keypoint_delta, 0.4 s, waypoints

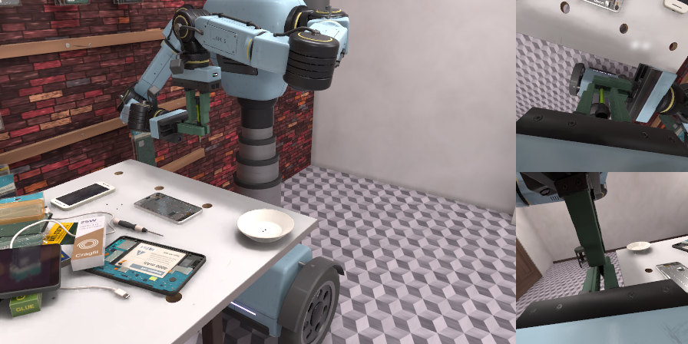R -136 308 980, 84 -1 -54, -54 1 -84, 8. L -143 277 984, 0 100 0, -84 0 55, 28. Camera 427, 0 39 92, 100 0 0

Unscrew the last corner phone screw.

R500500500496500493505500507 L500500500523500485477500515
